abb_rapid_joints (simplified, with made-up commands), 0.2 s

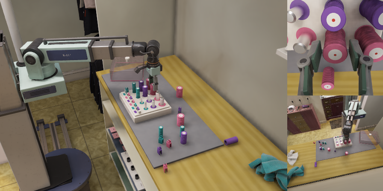R joints 28 93 85 85 0 -94 -29, 601 -298 969, -1 0 -100, -1 100 0, 44. Torso joints 668. Base. Camera 71 -1564 1854, 29 77 -57, 93 -37 -3
MoveAbsJ [28.4,93.5,84.6,84.6,-0.1,-93.8,-28.7], v10, fine, tool0;
g_MoveTo 44.4;
Set_torso [668.3];
Set_base [0.0,0.0,0.0];

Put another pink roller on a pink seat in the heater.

MoveAbsJ [28.5,95.3,85.5,85.5,-0.1,-95.5,-28.8], v60, fine, tool0;
Set_base [0.0,-0.1,0.0];
